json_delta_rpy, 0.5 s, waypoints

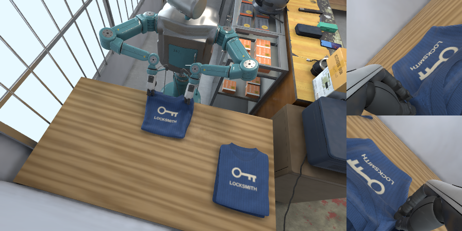R 461 -123 81, 4 0 -100, 100 1 4, 0, tips 12 39 125, 22 48 125, 2 51 124. L 458 107 77, 3 0 -100, -100 -1 -3, 1, tips 15 -35 125, 21 -51 126, 3 -50 127. Base. Camera 1117 143 1045, -48 -9 -87, -25 97 4

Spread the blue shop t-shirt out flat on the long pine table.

{"right": {"position": {"x": 4.9, "y": -0.1, "z": 11.3}, "rotation": {"roll": -0.1, "pitch": -0.7, "yaw": 0.0}, "thumb": {"thumb_x": 9.1, "thumb_y": 40.6, "thumb_z": -22.8}, "index": {"index_x": -4.7, "index_y": -25.7, "index_z": -15.2}, "middle": {"middle_x": 3.2, "middle_y": -11.2, "middle_z": -5.8}}, "left": {"position": {"x": 7.9, "y": 0.6, "z": 15.7}, "rotation": {"roll": 0.0, "pitch": -1.2, "yaw": 0.0}, "grip": 0.00, "thumb": {"thumb_x": 5.9, "thumb_y": -43.4, "thumb_z": -23.8}, "index": {"index_x": -2.9, "index_y": 26.6, "index_z": -15.1}, "middle": {"middle_x": 2.2, "middle_y": 17.4, "middle_z": -10.3}}}
